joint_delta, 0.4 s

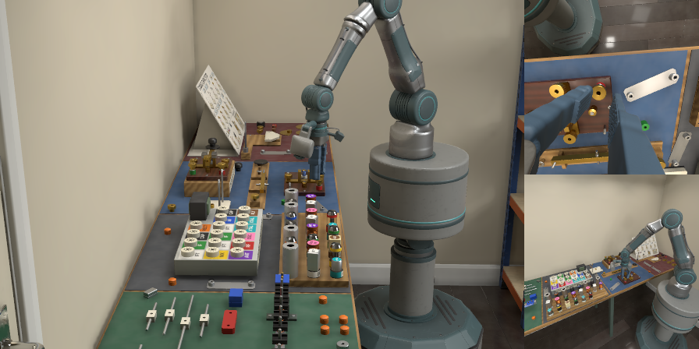R joints -31 21 122 1 36 61, 411 235 832, 2 2 -100, 50 87 2, 30. Torso joints 63. Base. Camera 842 2542 1626, -11 -94 -32, -99 12 -1

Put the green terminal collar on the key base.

R522563379593549003500 B500500500
